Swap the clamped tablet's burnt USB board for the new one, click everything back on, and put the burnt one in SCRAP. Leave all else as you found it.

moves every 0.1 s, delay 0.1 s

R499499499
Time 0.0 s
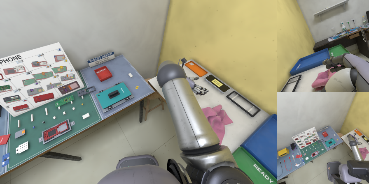C555 R588620347596528509511493401081t513490603i518589604m503590605r489590602e526567311

B502499504
B507496516
B514492532
B521488548
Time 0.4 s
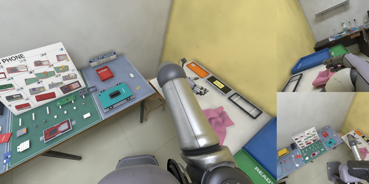C555 R588620347596528509511493401081t513490603i518589604m503590605r489590602e526567312

B527485561
B531483570
B533482574
B533482575
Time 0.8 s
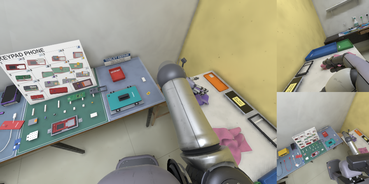C555 R588620347596528509511493401081t513490603i518589604m503590605r489590602e526567311

B532483572
B528484564
B523487553
B517490539
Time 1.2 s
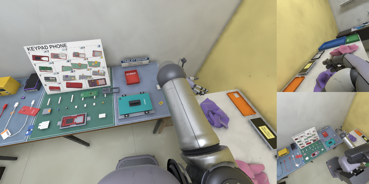C555 R588620346596528509511493401081t513490603i518589604m503590605r489590602e526566310

B510495523
hold
hold
hold
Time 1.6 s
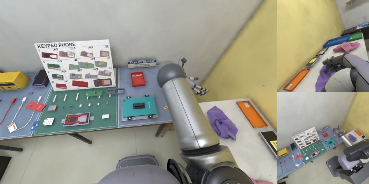C555 R588620346596528509511493401081t513490603i518589604m503590605r489590602e526566311

hold
hold
hold
hold
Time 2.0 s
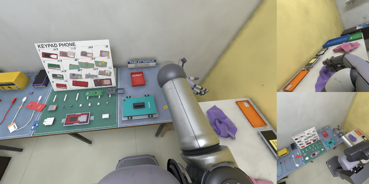C555 R588620347596528509511493401081t513490603i518589604m503590605r489590602e526567311

hold
hold
Ri498500500m500490501r500495501
Ri497500500m500463490r500472498
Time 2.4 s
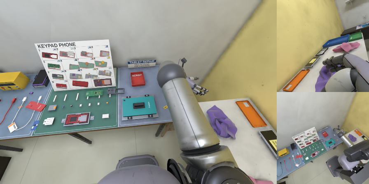C555 R588620347596528509511493401081t513490603i517589604m503587606r489589602e526567311

Ri496500500m501451469r501448478
Ri497500500m502464462r502454460
Rm501484472r500476459
Rm501496488r501494475
